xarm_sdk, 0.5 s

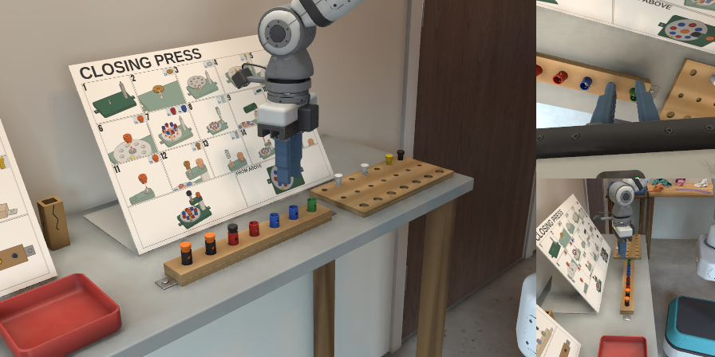R 486 355 77, 0 1 -100, 54 -84 -1, 24. Camera -277 777 424, 83 -42 -38, -46 -89 -3
arm.set_servo_cartesian([486.2, 354.8, 76.8, -179.5, -0.3, 32.5])
arm.set_gripper_position(182)

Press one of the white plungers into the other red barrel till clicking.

arm.set_servo_cartesian([536.2, 241.7, 69.6, -179.9, -0.4, 50.6])
